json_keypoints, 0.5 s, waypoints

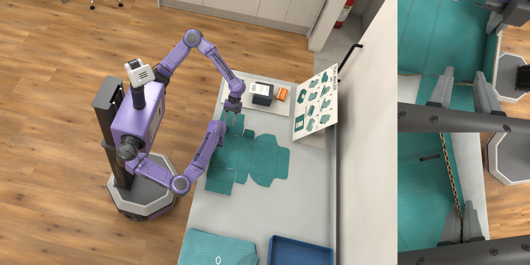R 446 2 39, 1 1 -100, -100 -3 -1, 7. L 499 145 110, 3 -54 -84, -100 -4 0, 33. Base. Camera 480 -900 1630, -7 52 -85, 97 24 7
{"right": {"points": [445.2, 0.7, 159.1, 459.4, 2.7, 39.1, 432.3, 1.9, 39.0]}, "left": {"points": [495.9, 209.8, 210.6, 472.3, 143.5, 109.8, 525.5, 145.8, 109.9]}, "base": [0.0, 0.0, 0.000]}

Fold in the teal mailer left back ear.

{"right": {"points": [446.0, 1.3, 158.5, 456.3, 2.5, 38.5, 436.3, 1.8, 38.5]}, "left": {"points": [443.1, 152.8, 145.0, 410.7, 92.0, 40.9, 479.8, 94.8, 40.7]}, "base": [-0.1, 0.0, 0.001]}
